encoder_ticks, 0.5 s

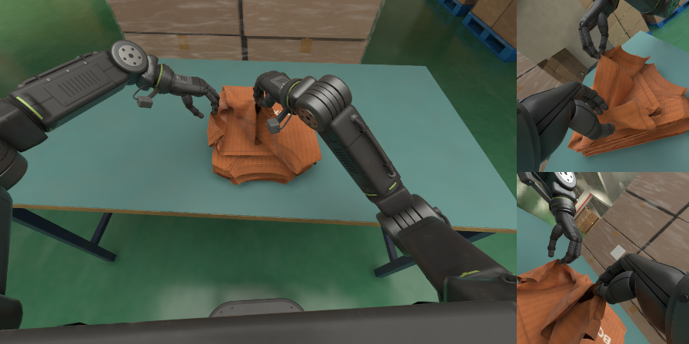R joints 38 21 -34 117 23 -68 22, 568 -32 207, 44 24 -87, 76 41 50, 0, tips 13 38 102, 17 47 105, 4 46 105, -11 40 102, -23 43 92. L joints 82 39 -86 72 126 -54 -59, 605 108 151, 5 -24 -97, -21 95 -24, 25, tips 12 -21 105, 18 -58 105, 3 -58 105, -11 -59 102, -23 -61 92. Torso joints 691. Base. Head -3 55. Camera 126 -3 550, 57 -3 -82, -5 -100 0
2486,2291,1662,3380,2313,1273,2301,0,13,38,102,17,47,105,4,46,105,-11,40,102,-23,43,92,2979,2488,1075,2867,3483,1432,1373,25,12,-21,105,18,-58,105,3,-58,105,-11,-59,102,-23,-61,92,691,0,0,2048,2014,2675

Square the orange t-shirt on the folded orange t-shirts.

2486,2290,1662,3380,2313,1272,2301,0,17,67,83,16,27,95,4,37,100,-11,41,102,-23,43,92,2955,2552,1110,2795,3543,1298,1223,27,13,-20,105,18,-59,105,3,-58,105,-11,-60,102,-23,-62,92,691,0,0,2048,2014,2674
